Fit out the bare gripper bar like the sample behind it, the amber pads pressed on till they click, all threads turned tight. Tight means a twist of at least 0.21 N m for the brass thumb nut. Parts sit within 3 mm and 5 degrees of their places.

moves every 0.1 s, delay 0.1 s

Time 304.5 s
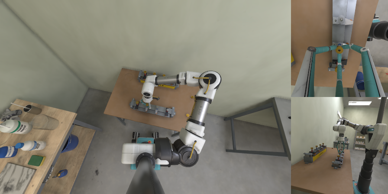C566 R503731332500600500428500430021t500483699i515507699m485508699e583621323

R498498500501572500500
R498498500500552500500
R498498500500528500500
Ri478494492m520487491
hold
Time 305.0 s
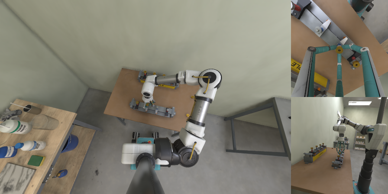C566 R503730332500600500400500501021t500483699i514507699m485508699e580615321

hold
hold
R499498500500494500500t500507498i488497497m511494496
R499498500500485500500t500499500i500499500m500500501
R498499500500465500500i501500500m499500500
R498499500501445500500t500499500i501501500m499501500e509511502
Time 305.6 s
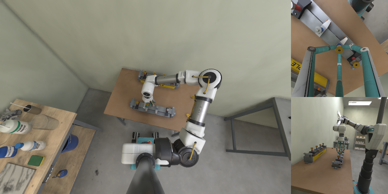C566 R503730332500600500400500496023t500482699i515508700m484508699e580616321

R499499500500431500500t500499499i501501499m499502499
R499499499500426500500t500498500i502501500m498502500
R499499498500424500500t500498500m498501500
R499499499500424500500i501499500e508514502
R499499499501424500500i502501500m499501500
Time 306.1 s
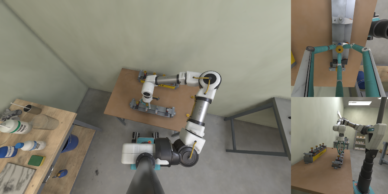C566 R503730332500600500443500418029t500479699i518510700m482510699e584622323

R499499498501424500500m499501500
R499500498500424500500
R499499499500423500500t500499501e506512501
R499499499500423500500
R499499499501424500500
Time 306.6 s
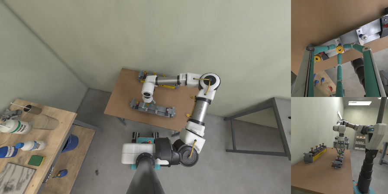C566 R503731332500600500548500412032t500478699i520511700m480511699e586628324

R500499498500424500500e506510500
R500500499500424500500
R499499499500423500500
R499499499500423500500i500501500e506509500
R499499499500424500500
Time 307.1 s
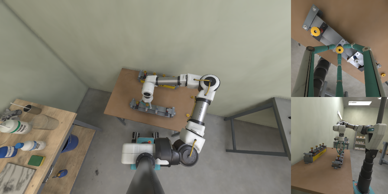C566 R503730332500600500600500505033t500477700i520511700m480511699e588631324

R499499499501424500500
R499499499501424500500e503509500
R500499499500423500500
R499499500500423500500
R499499500500424500500e504506499
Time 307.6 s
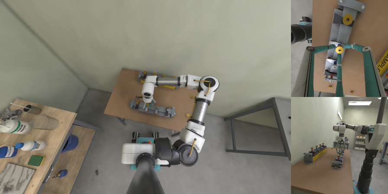C566 R503730332500600500539500592033t500477700i520512700m480511699e589635325

R499499499500424500500
R499499499500424499500
R499499499500424499500e502507501
R499499499500428500500
R498499499500448500500
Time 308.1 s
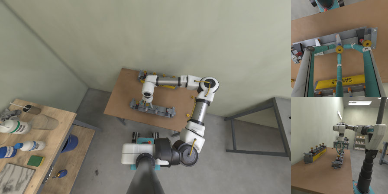C566 R503730332500600500435500576033t500477700i520512700m480511699e589637324

R499500499500472500500
hold
hold
hold
hold
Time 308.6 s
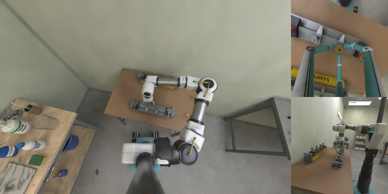C566 R503732333500600500408500539033t500477700i520512700m480511699e590641325

hold
hold
R499500499
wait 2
Rt500506500i495497500m504498500
hold
Rt500506500i495497500m504498500
Rt500505498i494496497m505497498
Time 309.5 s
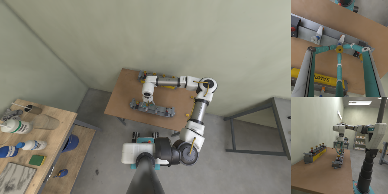C566 R503732333500600500408500540025t500482700i517510700m483510699e590641325

Rt500514495i482490493m517490494
Rt500521491i473484487m526485488
R498499499500512500500t500520492i474485488m524486489
R498499499500535500500t500519493i475485489m523488490
R498498499500556500500t500520493i473483488m525487489
R498498499500568500500t500524491i469481485m529485487e500496499
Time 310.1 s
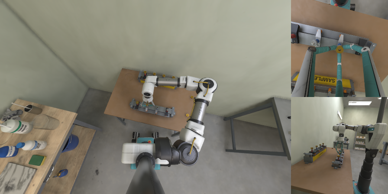C566 R503732333500600500419500559020t500484698i515509699m486508698e589641325

R498498499500572500500t500528489i464479482m533482484
R498498499501573500500t500531487i461477479m537480481
R498498499501573500500i459476478m538480480e502494498
R498498499500573500500i460476478
R498498499500573500500
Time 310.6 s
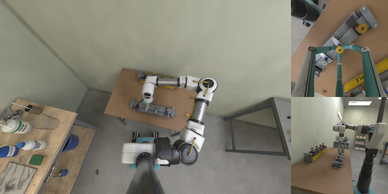C566 R503732333500600500510500600020t500484698i515509699m486507698e589639326

R498498500500574500500m537481481e499494499
R498498500500574500500
R498498500501574500500
R498498500501573500500e501492498
R499498500500573500500
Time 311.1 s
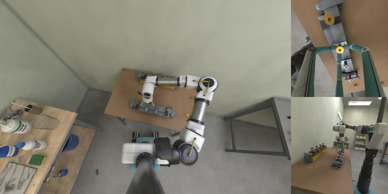C566 R503733333500600500592500539020t500485698i515509699m486507698e588637326

R499498500500573500500
R500498500500574500500
R501498499500574500500e502490497
R502498498500573500500m538482480
R502498497500573500500
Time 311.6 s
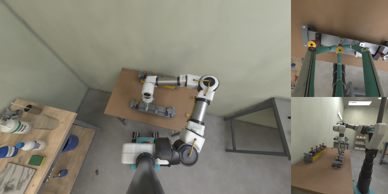C566 R503732332500600500579500438020t500485698i515509699m487507698e588633325

R501498496500573499500
R501498496500573499500i457478477m536480481
R500498496500573499500e497489499
R501498496500566500500i455483477m532477481
R501498495499552500500i454485478m530476482
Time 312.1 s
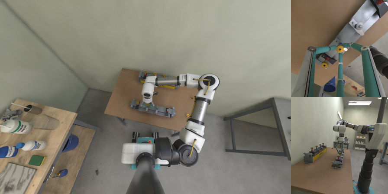C566 R503732332500600501485501401020t500484698i520503699m492510698e588630324

R501498495499539500500i452487478m527475483
R501498494499531500500t501531487i452489478m525474484
R501498494499528499500t501530487i451491478m523473484
R501498493499527499500t501529488i451493479m522473485
R501498493499523499500t501529488i450494479m521472485
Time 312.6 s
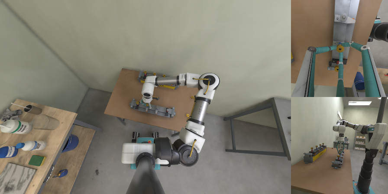C566 R503732333500600501437500423020t500484698i521502699m493511697e586628323

R500498493499515500500
Rt501530488i453496480m526468483
Rt501530488i457498481m528466481
Rt501529488i457500481m527465481
Rt501529489i457501482m526465482
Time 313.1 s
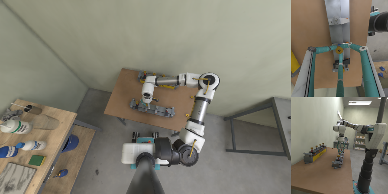C566 R503732332500600500425500434019t500484698i515501698m488512698e585627324

R496498497500501500500t501528489i457502482m525464482
R495498497500508500500t502528489i456503482
R495498497500514500500t502528489i456504482m524463482e499496499
R495498497500513500500t502528489i456505482m523462482
Rt502528489m523461481
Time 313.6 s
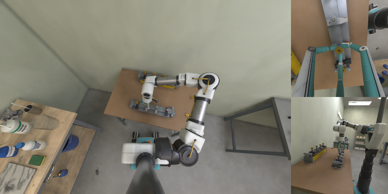C566 R502732332500600500419500442019t500484698i515500698m488512698e583627324

Rt502528489m522459481
Rt502529489
Rt502529488i455507482m522458480
Rt502529488
R496498499t501515495i476503493m514479492
R497497500t500500501i500500501m500500501
R498497501t500499500i501500500m499500500
R499496501t500499500i500502500m498500500
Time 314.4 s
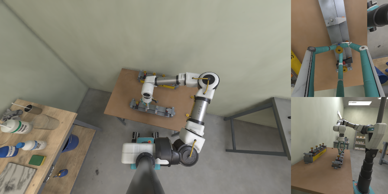C566 R502732333500600500416500445023t500482699i517499699m489513699e583626324

R500492500500497500500t500499499i499503499m497500500
R501486500500490500500t500498500i500503499m497501500
R508481501500480500500t500491500i506510499m491503500
R522480505500470500500t500490500i510514500m489503500
R538484508500464500500t500493500i507511501
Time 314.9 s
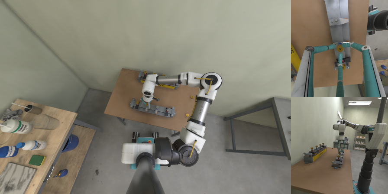C566 R505728333500600500425500434036t500475699i522507698m481515699e587625323

R552490511500460500500t500497501m495500501
R559497513500459499500i499501501e554512469
R563502514500458499500e552514466
R563505515500458499500e548515465
R563507514500458499500e545517464
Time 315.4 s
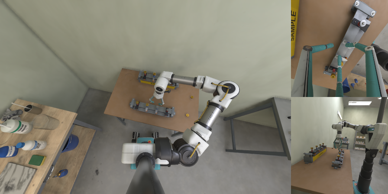C566 R527725339499600500474500404048t500470700i526515700m474515700e606628312

R562510514500458499500e543519463
R562511514500457499500e539520463
R562512514500457499500e534519464
R562513514500458500500e531518464
R561513514501458500500e526515466
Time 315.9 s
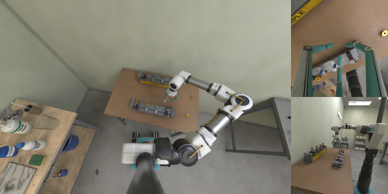C566 R554730346500600500535500406048t500470700i526515700m474515700e623636297

R562514514501458500500
R561514515501457499500
R562515515501458499500
R561516514500458499500
R561516514500458499500
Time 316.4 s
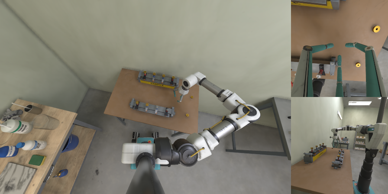C566 R580737352499600500582500443048t500470700i526515700m474515700e632642284

R561516514500457499500
R561517514501457500500e506508487
R559517514501459500500e505507491
R556517513501462500500
R549517511501467499500
